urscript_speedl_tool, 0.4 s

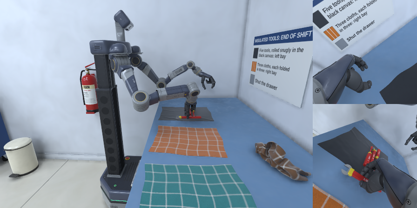R 194 415 1032, 0 100 0, 10 0 100, 13, tips 16 33 124, 25 60 125, 6 61 125, -10 43 56, -22 42 51. L 412 286 1319, 14 97 -20, -94 19 28, 39, tips 15 -20 124, 24 -74 126, 6 -74 125, -10 -40 66, -22 -39 59. Base. Camera 1282, -1 30 95, 100 4 0

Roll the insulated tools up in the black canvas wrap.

speedl(in_tool([0.000, 0.001, 0.000, 0.00, 0.00, 0.00]), a=5) # right
rq_move(255) # right
set_thumb([0.000, 0.000, 0.000]) # right
set_index([0.000, 0.000, 0.000]) # right
set_middle([0.000, 0.000, 0.000]) # right
set_ring([0.000, 0.000, 0.000]) # right
set_little([0.000, 0.000, 0.000]) # right
speedl(in_tool([-0.086, 0.084, 0.098, -0.30, 0.07, -0.11]), a=5) # left
rq_move(150) # left
set_thumb([0.000, 0.000, 0.000]) # left
set_index([0.000, 0.000, 0.000]) # left
set_middle([0.000, 0.000, 0.000]) # left
set_ring([0.000, 0.000, 0.000]) # left
set_little([0.000, 0.000, 0.000]) # left
set_base([0.000, 0.000, 0.000])
